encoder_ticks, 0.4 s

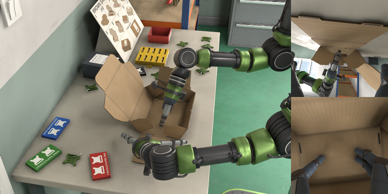R joints -21 -1 99 32 -72 103, 482 -21 21, 25 -3 -97, 0 -100 3, 76, tips 0 -47 145, 12 46 147, -12 46 146. L joints 21 -4 89 68 -66 164, 480 156 53, 2 -87 -50, 100 2 0, 126, tips 0 102 127, 12 -102 129, -12 -102 129. Torso joints 686. Base. Camera 278 985 868, 21 -77 -60, -97 -26 -1
1804,2033,3170,2412,1225,3221,76,0,-47,145,12,46,147,-12,46,146,2290,2005,3056,2818,1298,3919,126,0,102,127,12,-102,129,-12,-102,129,686,0,0,2048

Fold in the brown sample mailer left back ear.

1804,2033,3139,2412,1244,3207,85,0,-54,146,12,46,147,-12,51,148,2213,1991,3038,2823,1383,3916,126,0,103,127,12,-102,128,-12,-103,129,684,0,0,2048
